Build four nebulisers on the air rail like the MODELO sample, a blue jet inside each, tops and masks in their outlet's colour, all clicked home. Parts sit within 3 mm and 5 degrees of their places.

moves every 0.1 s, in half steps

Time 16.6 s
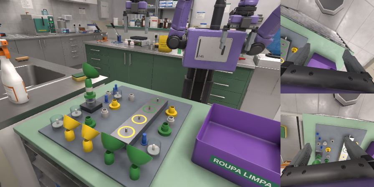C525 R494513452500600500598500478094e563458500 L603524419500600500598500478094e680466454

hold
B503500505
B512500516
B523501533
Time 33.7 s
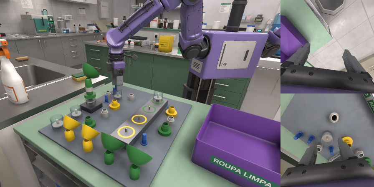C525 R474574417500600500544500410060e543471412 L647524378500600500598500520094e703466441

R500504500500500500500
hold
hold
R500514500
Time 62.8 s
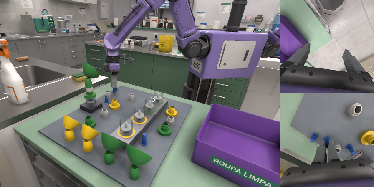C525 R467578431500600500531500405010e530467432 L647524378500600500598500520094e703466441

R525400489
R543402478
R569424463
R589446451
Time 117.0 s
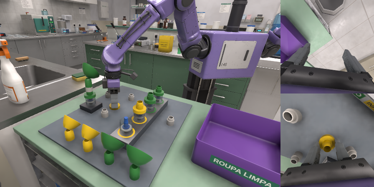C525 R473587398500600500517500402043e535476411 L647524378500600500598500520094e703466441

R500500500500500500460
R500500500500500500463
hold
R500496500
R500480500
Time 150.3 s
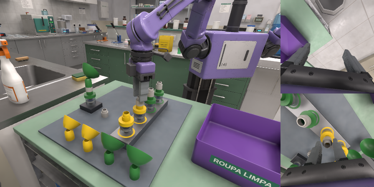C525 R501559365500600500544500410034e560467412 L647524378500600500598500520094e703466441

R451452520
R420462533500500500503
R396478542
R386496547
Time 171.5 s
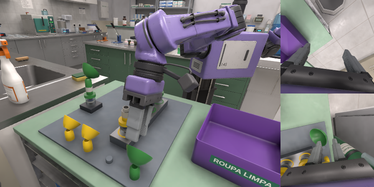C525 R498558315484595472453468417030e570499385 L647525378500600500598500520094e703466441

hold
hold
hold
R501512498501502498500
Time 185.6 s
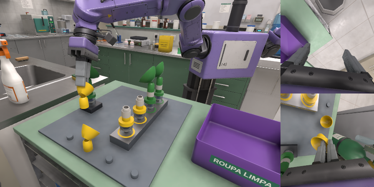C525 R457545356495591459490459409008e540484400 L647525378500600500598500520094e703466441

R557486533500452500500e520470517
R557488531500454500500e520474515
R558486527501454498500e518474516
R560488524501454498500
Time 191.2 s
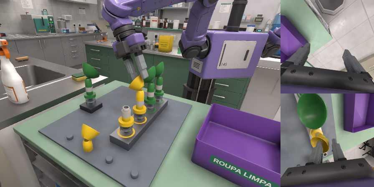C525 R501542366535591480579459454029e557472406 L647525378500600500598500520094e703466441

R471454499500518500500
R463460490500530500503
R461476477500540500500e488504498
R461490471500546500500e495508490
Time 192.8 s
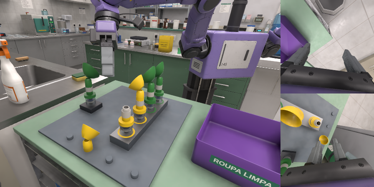C525 R477535349502591460505460409032e554477401 L647525378500600500598500520094e703466441

R462502473498550499500
R462504473497550501500
R463512471499550502500
R463520471499548502500
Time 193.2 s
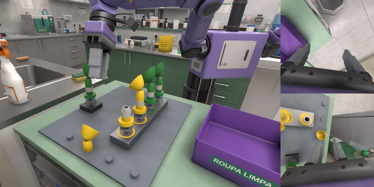C525 R471535344491591460479459411032e554481397 L647525378500600500598500520094e703466441

R464542474500546500500
R468566477500544500500e499550464
R474594483500534500500e502556463
R483610488499522502500e503556465
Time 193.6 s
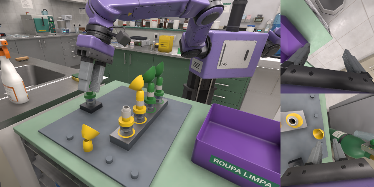C525 R465545340481591464457459419032e553489392 L647524379500600500598500520094e703466441

R493606496e500546473
R498586499e500536481
R499552502
R501526503
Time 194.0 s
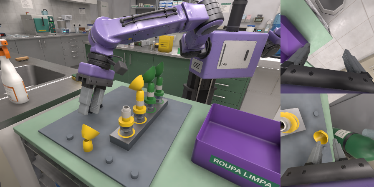C525 R464560339479591465454459421032e553495388 L647525378500600500598500520094e703466441

hold
hold
hold
hold
R497512495
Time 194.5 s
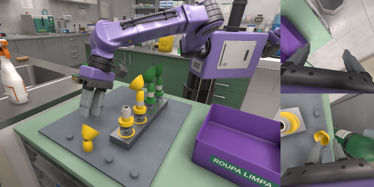C525 R464561339479591465454459421032e553496388 L647525378500600500598500520094e703466441

R495524490
R490540484
R489548482
R489548482
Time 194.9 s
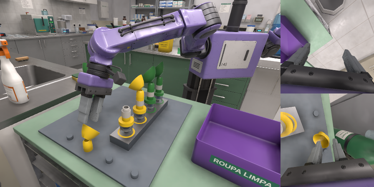C525 R463567337479591465454459421032e551499387 L647525378500600500598500520094e703466441

R490540484
hold
R497510497
hold
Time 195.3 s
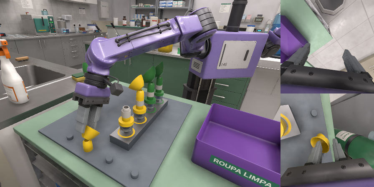C525 R462572335479591465454459421032e548502386 L647525378500600500598500520094e703466441

R502500501500500500468
hold
hold
hold
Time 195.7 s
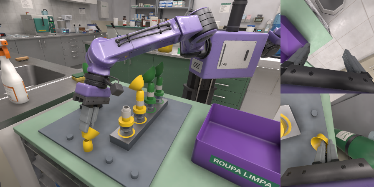C525 R462572335479591465454459421008e549502386 L647525378500600500598500520094e703466441

R500496500
R500478500e502496501
R500452500e505486504
R500422500e505472510
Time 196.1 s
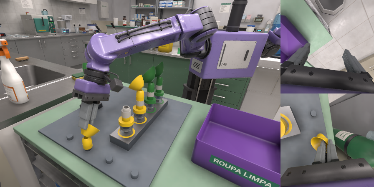C525 R462568335479591465454459421008e549501386 L647525378500600500598500520094e703466441

R502400501500498500500e503460516
R508388502500490500500e501452523
R513388504500480500500e498448527
R519404506500468500500e496450530
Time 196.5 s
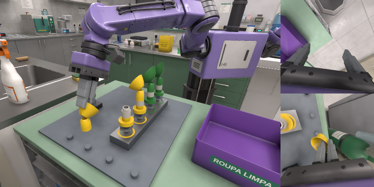C525 R463550336481591463459459418008e550494390 L647525378500600500598500520094e703466441

R525424508500460500500e495454528
R528450511500454500500e494464525
R530466510500452500500
R532482511500452500500
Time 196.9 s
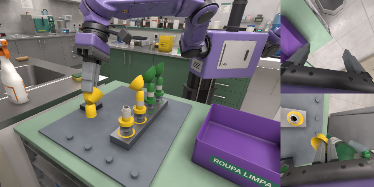C525 R468541337491591460482459411008e549487394 L647525378500600500598500520094e703466441

R532488511501452498500
R532492512501452498500
R532492512501450498500
R530494512500452500500e489488513
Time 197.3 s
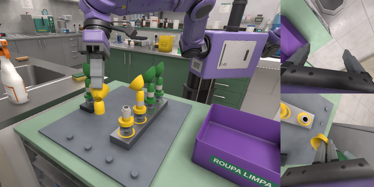C525 R473540339503591459507459409008e547483397 L647525378500600500598500520094e703466441

R530492512500452500500e490490511
R532494512500452500500e491492510
R532492512500452500500
R531494514500450500500
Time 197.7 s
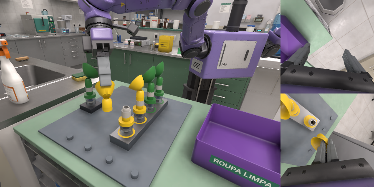C525 R478539341514591461532459414008e545481399 L647525378500600500598500520094e703466441

R531494514500452500500
R530494516500452500500
R530494516501452498500
R531492514501452498500e489496507
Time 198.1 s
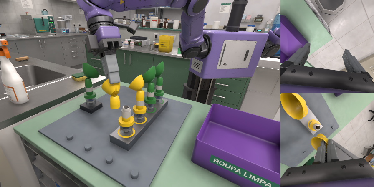C525 R482538343523591466552459425008e544480402 L647525378500600500598500520094e703466441

R531492514500452500500e492498506
R530492516500452500500e494498504
R529494516500452500500e494498504
R525502514500458500500
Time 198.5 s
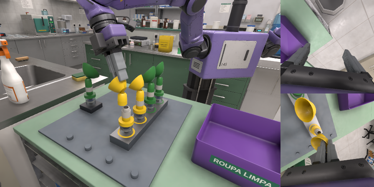C525 R488536346532591475572459444008e542479403 L647525378500600500598500520094e703466441

R522512511500466500500
R514516509501478498500
R507510504
hold
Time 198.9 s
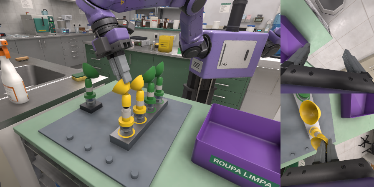C525 R490539347536591479578459454008e542479402 L647525378500600500598500520094e703466441

hold
hold
R500504500
R500510500502502501500
R498516499
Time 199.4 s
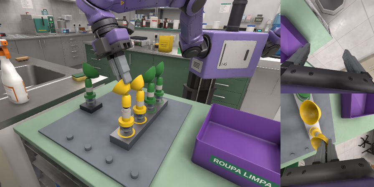C525 R490539347536591479578459454008e542480402 L647525378500600500598500520094e703466441

R500518500
R500518500
R500518500
R500514500
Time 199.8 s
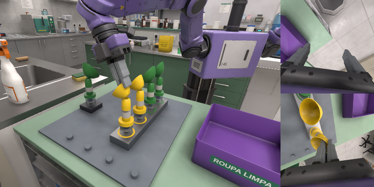C525 R490542347535591480578459453008e542481401 L647525378500600500598500520094e703466441

hold
hold
hold
R499510497
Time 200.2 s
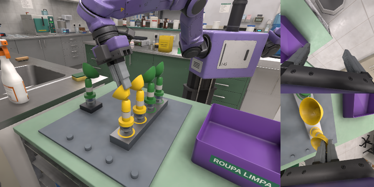C525 R490543347535591479578459453008e542481401 L647525379500600500598500520094e703466441

R497518495500500500500
R497526491
R495532490
R495534488
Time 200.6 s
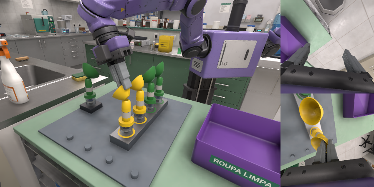C525 R490543347535591479578459453008e541482401 L648524380500600499598500520094e703466441

R495532490
R496520492
R499508497
R500502500e513496500
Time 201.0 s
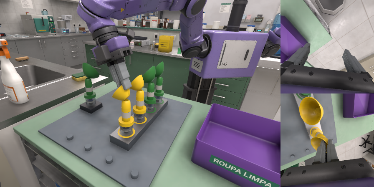C525 R490543347535591479578459453008e541482401 L647525379500600500598500520094e703466441

R500496500
R502496501
R502496501
hold
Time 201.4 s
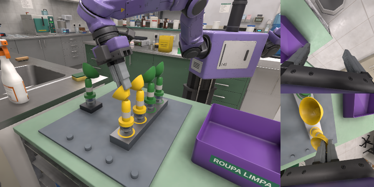C525 R490543347535591479578459453008e542481401 L647524378500600500598500520094e703466441

hold
R502496501500500500521
hold
hold
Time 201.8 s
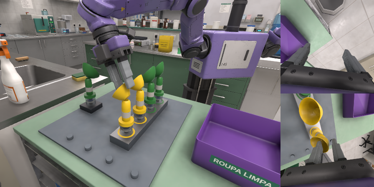C525 R490543347535591479578459453029e542481401 L647524378500600500598500520094e703466441

R499500502
R495494503
R490480505
R487454508
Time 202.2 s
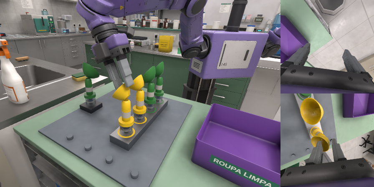C525 R489541348535591479578459453029e542481401 L647525378500600500598500520094e703466441

R486428510
R489408509500500500540
R492398506500500500540e477482531
R497404503500500500540e479488527
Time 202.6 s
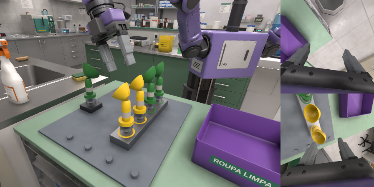C525 R487526349535591479578459453069e538478407 L647524379500600500598500520094e703466441

R500420500500500500511e483492520
R500448500
R500472500
hold
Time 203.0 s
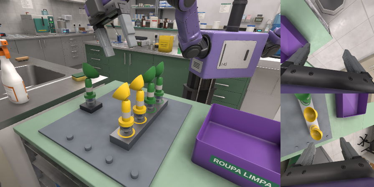C525 R487518349535591479578459453070e536477409 L647525378500600500598500520094e703466441

hold
hold
hold
hold
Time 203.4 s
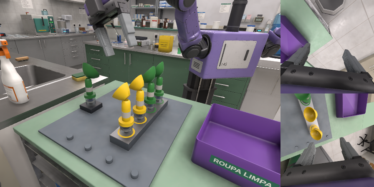C525 R487517349535591479578459453070e535476409 L647525378500600500598500520094e703466441

hold
hold
hold
hold
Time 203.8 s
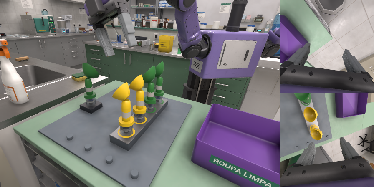C525 R487517349535591479578459453070e535476409 L647525378500600500598500520094e703466441

done
